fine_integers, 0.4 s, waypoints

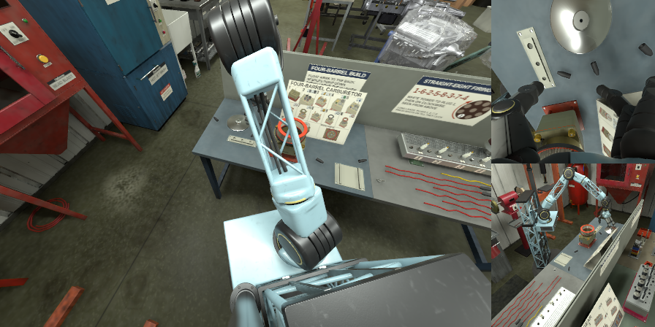R 755 -31 964, 0 0 -100, 69 -72 0, 99, tips 0 -67 176, 30 125 157, 0 55 178, -30 125 157. Base. Camera 9 188 1614, 54 -12 -83, -22 -98 0
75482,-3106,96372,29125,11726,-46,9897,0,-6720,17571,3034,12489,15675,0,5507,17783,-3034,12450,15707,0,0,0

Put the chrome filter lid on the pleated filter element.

82495,2340,92711,29410,11166,53,6864,0,-5338,17577,3034,12552,15634,0,3599,16257,-3034,12438,15711,8,0,4
